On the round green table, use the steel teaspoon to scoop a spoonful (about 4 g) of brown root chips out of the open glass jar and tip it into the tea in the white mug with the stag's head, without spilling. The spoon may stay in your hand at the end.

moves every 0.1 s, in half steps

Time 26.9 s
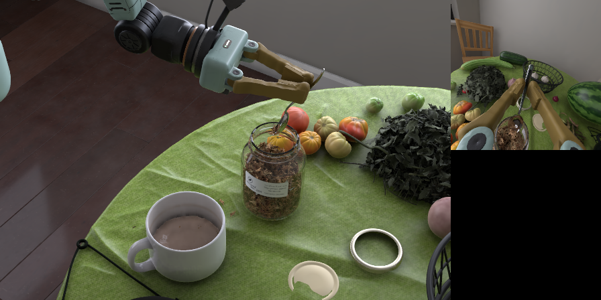C544 R527634418592519466466498406005e452576436

hold
hold
hold
hold
hold
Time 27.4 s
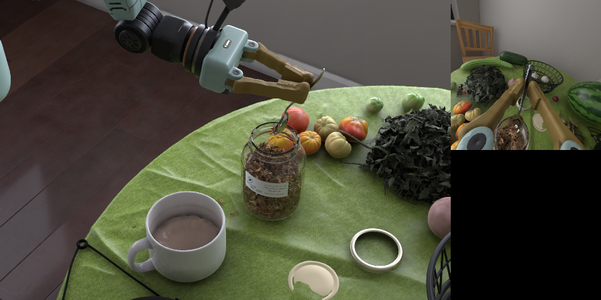C544 R527634418592519466466498406005e452576436

hold
hold
hold
hold
hold
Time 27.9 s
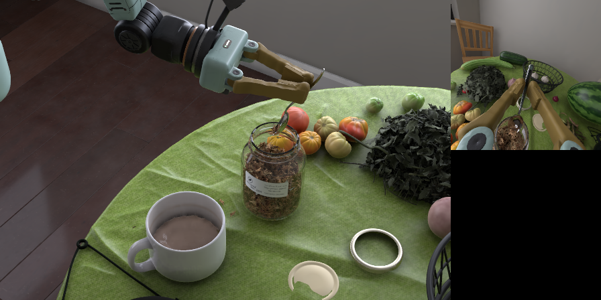C544 R527634418592519466466498406005e452576436

hold
hold
hold
hold
hold
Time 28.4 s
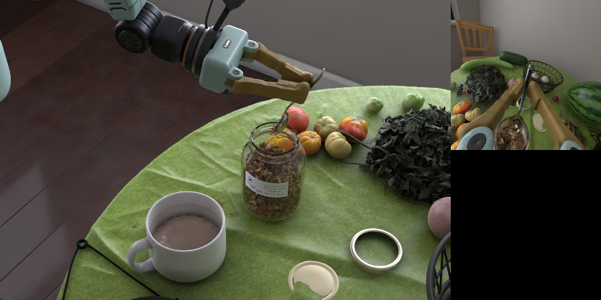C544 R527634418592519466466498406005e452576436

hold
hold
hold
hold
hold
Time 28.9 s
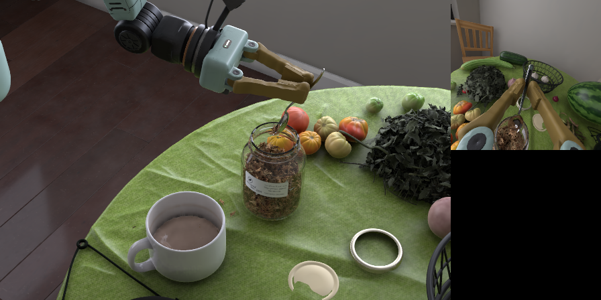C544 R527634418592519466466498406005e452576436

hold
hold
hold
hold
hold
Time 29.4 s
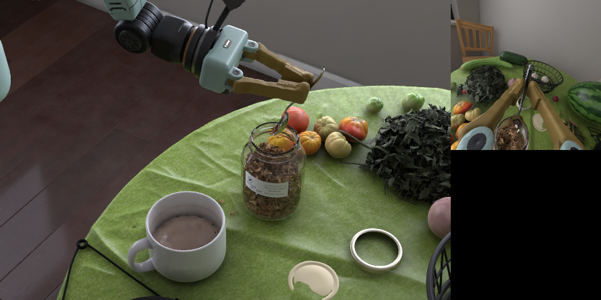C544 R527634418592519466466498406005e452576436

hold
hold
hold
hold
hold
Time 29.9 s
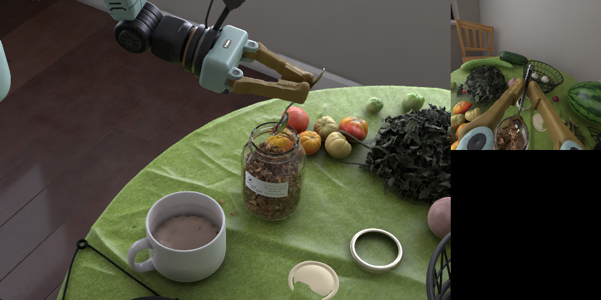C544 R527634418592519466466498406005e452576436

hold
hold
hold
hold
hold
